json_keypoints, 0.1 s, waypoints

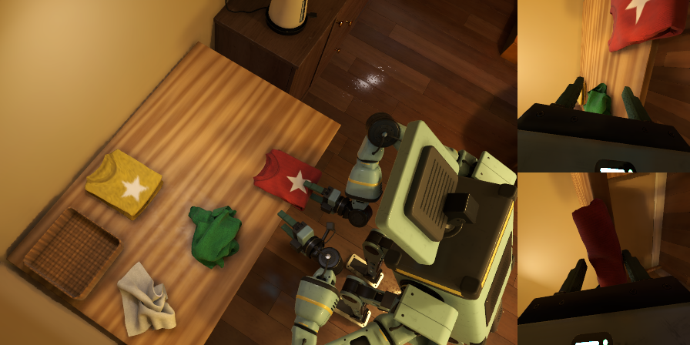R 514 -12 11, 97 0 -24, -24 0 -97, 65. L 525 169 102, 87 -27 -41, -39 11 -91, 70. Base. Camera 517 583 1412, 12 -36 -92, -85 -53 10
{"right": {"points": [398.0, -11.4, 40.3, 524.7, -11.5, 52.5, 504.3, -11.7, -29.8]}, "left": {"points": [419.8, 201.1, 151.2, 507.0, 173.8, 61.2, 542.3, 164.0, 143.7]}, "base": [0.0, 0.0, 0.000]}

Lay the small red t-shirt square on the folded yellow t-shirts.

{"right": {"points": [397.5, -12.1, 40.4, 524.3, -11.8, 51.7, 503.2, -12.0, -30.4]}, "left": {"points": [402.1, 193.3, 106.7, 502.1, 163.3, 32.2, 524.6, 157.8, 119.5]}, "base": [0.2, 0.0, 0.000]}
